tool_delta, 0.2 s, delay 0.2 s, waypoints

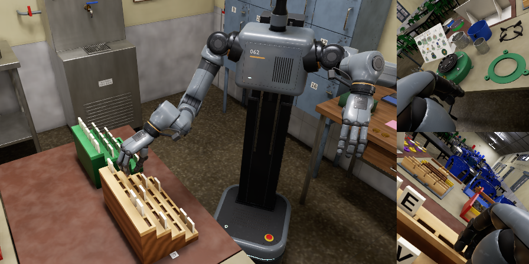R -214 759 897, -21 97 -13, -80 -25 -55, 16, tips 16 30 123, 25 63 124, 6 63 124, -13 40 67. L 429 574 818, 0 100 0, 32 0 95, 96, tips 17 13 122, 29 -106 123, 6 -107 125, -18 -107 121. Camera 954, 1 56 83, 100 -1 0

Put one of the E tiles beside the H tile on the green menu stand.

R584540487503500497499t500500500i500500500m500500500r500500499 L500500500500500500500
